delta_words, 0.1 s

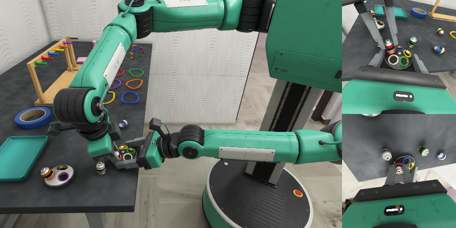R -141 425 424, 17 94 31, -25 -26 93, 21. L -117 455 454, -90 40 15, 17 0 99, 79. Camera 471, 2 56 83, 100 -4 0

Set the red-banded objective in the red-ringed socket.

R right 1 tipaway 4 cw 27 tipleft 9 close 4 L up 1 near 1 tipaway 0 close 10
